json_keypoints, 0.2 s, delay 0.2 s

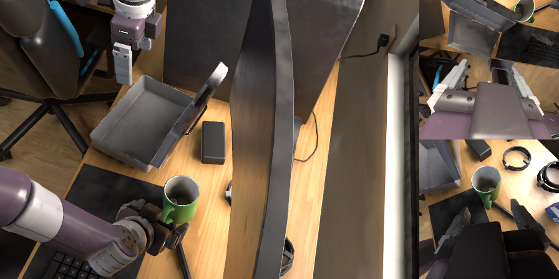R 533 77 860, 16 68 -72, 98 -22 1, 94. L 405 272 1081, 0 0 -100, 0 -100 0, 94. Camera 634 -323 1695, -6 60 -80, 96 26 13
{"right": {"points": [514.1, -4.7, 946.3, 477.5, 89.3, 859.9, 588.4, 64.6, 860.8]}, "left": {"points": [405.1, 272.0, 1201.2, 404.8, 214.8, 1081.3, 404.9, 328.8, 1081.1]}}

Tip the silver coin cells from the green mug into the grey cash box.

{"right": {"points": [516.1, 6.1, 938.4, 479.8, 100.2, 852.0, 590.6, 75.2, 852.9]}, "left": {"points": [405.0, 271.8, 1201.2, 404.8, 214.7, 1081.3, 404.9, 328.7, 1081.2]}}
